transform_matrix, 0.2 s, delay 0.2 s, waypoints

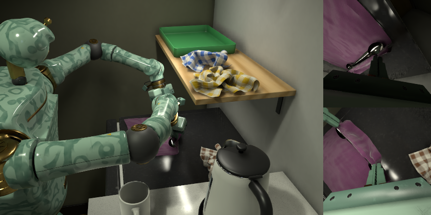R 582 100 51, 27 37 -89, 82 -58 1, 2. L 596 290 52, 22 -36 -91, 87 50 1, 2. Base. Camera 348 -768 679, 18 86 -48, 98 -21 -1
right matrix: 0.510 0.815 0.274 0.582 0.725 -0.579 0.374 0.100 0.463 0.008 -0.886 0.051; gripper: 0.002
left matrix: -0.451 0.866 0.217 0.596 0.789 0.500 -0.357 0.290 -0.417 0.010 -0.909 0.052; gripper: 0.002
base: 0.000 0.000 0.000

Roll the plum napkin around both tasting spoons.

right matrix: 0.512 0.816 0.268 0.555 0.724 -0.578 0.375 0.101 0.461 0.002 -0.887 0.048
left matrix: -0.451 0.867 0.214 0.568 0.792 0.499 -0.353 0.292 -0.413 0.010 -0.911 0.049; gripper: 0.001
